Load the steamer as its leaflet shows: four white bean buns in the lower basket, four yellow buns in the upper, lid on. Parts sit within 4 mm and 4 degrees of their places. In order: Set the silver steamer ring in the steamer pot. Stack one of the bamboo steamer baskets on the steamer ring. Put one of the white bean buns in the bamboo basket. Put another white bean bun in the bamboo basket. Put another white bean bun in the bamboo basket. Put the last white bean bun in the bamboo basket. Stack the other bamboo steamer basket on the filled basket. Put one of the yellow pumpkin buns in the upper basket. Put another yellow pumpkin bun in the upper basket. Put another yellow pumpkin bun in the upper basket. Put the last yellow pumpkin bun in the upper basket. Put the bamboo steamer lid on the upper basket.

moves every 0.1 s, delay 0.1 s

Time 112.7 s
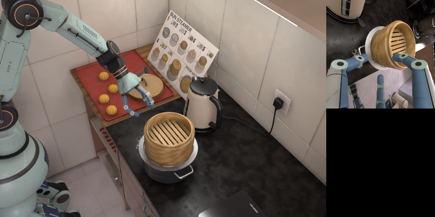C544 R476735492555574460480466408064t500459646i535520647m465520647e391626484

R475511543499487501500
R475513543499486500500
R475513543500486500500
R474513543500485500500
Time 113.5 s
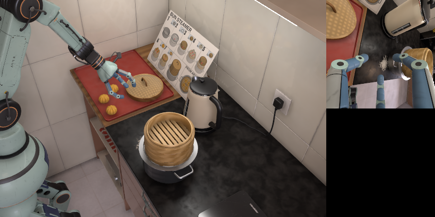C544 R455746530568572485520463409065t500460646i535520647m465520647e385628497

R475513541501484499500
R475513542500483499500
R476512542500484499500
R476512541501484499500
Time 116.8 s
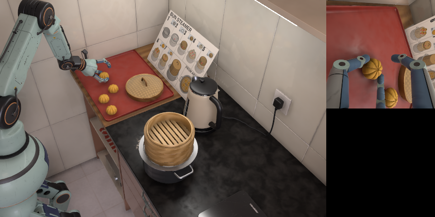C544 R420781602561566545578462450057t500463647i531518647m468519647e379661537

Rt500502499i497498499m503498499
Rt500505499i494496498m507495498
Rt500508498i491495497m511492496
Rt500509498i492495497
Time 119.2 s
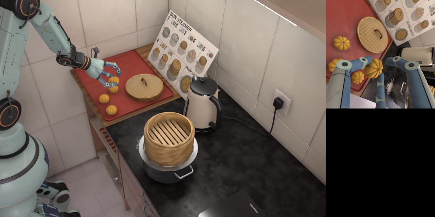C544 R442748550570568521558462428042t500468646i520512645m473515646e381629501

R525485455499511500500i503502501
R526485456499511500500i501501500m503498499
R527485458499511500500i501501500m502498499
R528485459499511500500t500502499
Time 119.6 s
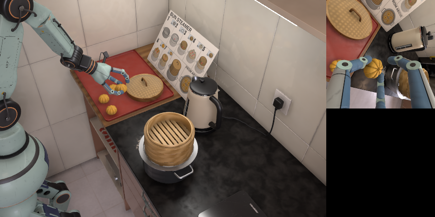C544 R453742529572568510546462420045t500468647i523514646m472516647e381624490

R529485459499511500500t500501499i501501500
R531485459499510499500m502498499
R532485461499510499500t500503499i500499500m504497499
R533484461500510499500t500507499i495497499m507495498
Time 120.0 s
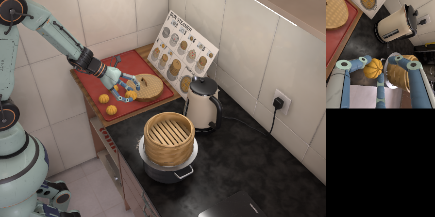C544 R466735511573568498534461414046t500467646i524514646m472516647e380621481

R533485463500510499500t500510497i491495497m511493496
R534485463500509499500m510492496
R536485463500509499500t500506498i498498499m507492497
R536485463501509498500t500503499i503501501m503492498
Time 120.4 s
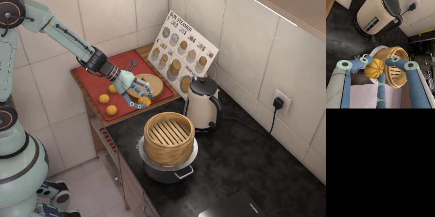C544 R480729494573568488521462410038t500470646i517510643m475518646e381621477

R536486463501508497500t500502500i505503502m501494499
R536487463500507497500t500502500i505503502m500495500
R536487464500506497500t500502500i504503502m500497500
R535490464500506497500i503502501
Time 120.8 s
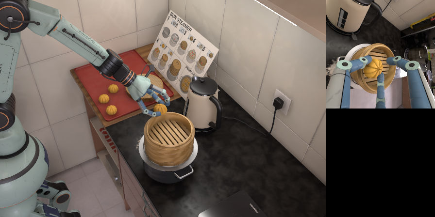C544 R496723476573566481509462408043t500468647i521512645m473516647e387622474

R534494465499506498500t500502499i503501500m502498499
R529502470499506499500t500501499i502501500m502499499
R521513478500504501500
R512515488500502501500t500503499i499500500m503497499
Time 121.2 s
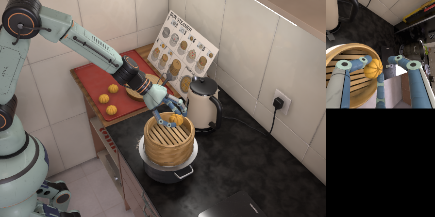C544 R509722462572565474501462407046t500468646i524514646m472516647e395626472

Rt500506499i495497499m507495498
R501501500t500510498i491495497m511492497
Rm511492496
Rt500506498i497498499m507493497
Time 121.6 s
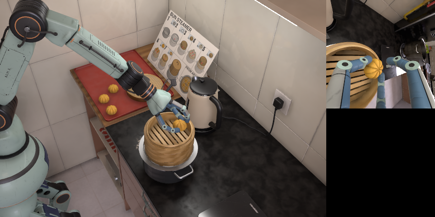C544 R511725460571565473500462407039t500469646i519511644m475517646e400628471

Rt500504499i503501501m503493498
Rt500503499i505503502m501494499
Rt500502500i505503502m499495500
Rt500502499i504503501
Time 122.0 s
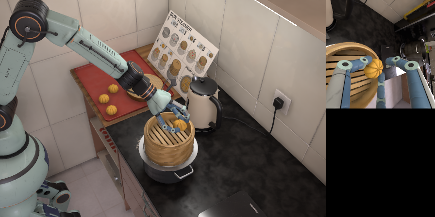C544 R512725460571565473500462407041t500469647i520511645m474516646e400629471

R501504501t500501500i504502501m500498500
R502512503500500501500
R503519503
R503521502t500501499i501501500m502499499
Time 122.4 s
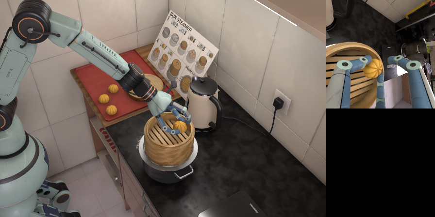C544 R512729461571566473500462407045t500468647i524514646m472516647e402630471

R501520501i501501500
R500518501
R500515500t500503499i499499500m503497499
R500512500500500501500t500507498i494497498m507495497
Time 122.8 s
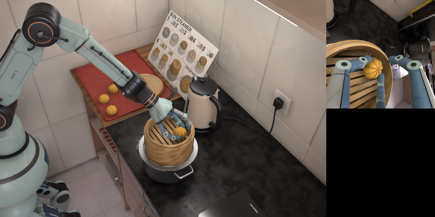C544 R513737461571565473500462407047t500467646i525514646m472517647e407633472

R500508500t500510497i490494496m511492496
Ri492495497
Rt500508498i496498499m508492497
Rt500505499i501501501m504492498
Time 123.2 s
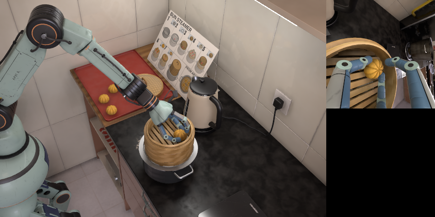C544 R513740461570566473501462407037t500469646i516509643m475517646e409635473

Rt500504499i504503502m502493499
Rt500502500i505503502m500494500
Ri505503502m500496500
Rt500501500i505502502m500497500
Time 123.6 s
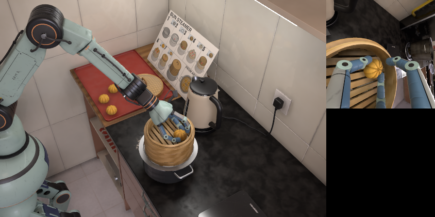C544 R513740461570566473501462407041t500469646i520512645m473516647e409635473

R500498499i504502501m501498499
R501497499m501499499
R501498499
R501501499
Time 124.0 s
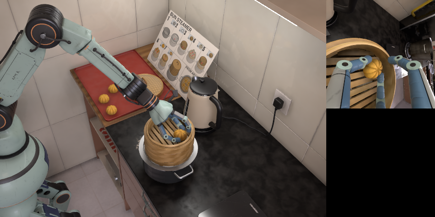C544 R513739461570566473501462407046t500468647i524514646m472516647e409635472

R500502499m502498500
R500502499t500502499i499499499m504497499
Rt500503499i498499499m505497499
R500501500
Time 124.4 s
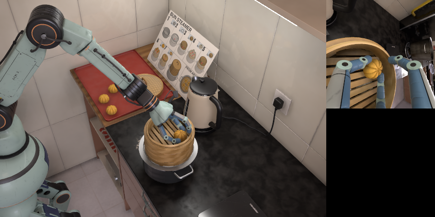C544 R513740460570566473501462407045t500468647i524514646m472517647e409635472

Rt500504499i498499500m505496499
Rt500505499i498499500m505495499
Rt500504499m504495499
Rt500503499i500500501m503495499
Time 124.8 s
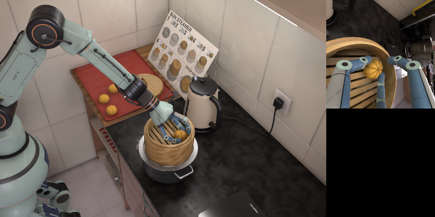C544 R513740460570566473501462407043t500469646i522513645m473517647e409635472

Rt500501499i501500500m501498499
Rt500499500m501500500
Rt500498500i502501500m498501500
Rt500496500i504503500m496502500
Rt500496500i504503500m496502500
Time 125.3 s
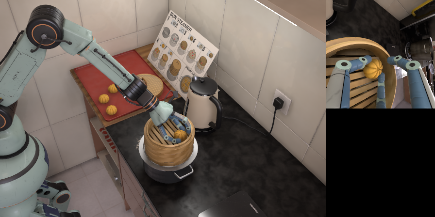C544 R513740460570566473501462407045t500467646i523513645m473518647e409635472

hold
Rt500499500i504502500
Ri504502500m499500499
Ri504502501m499499500
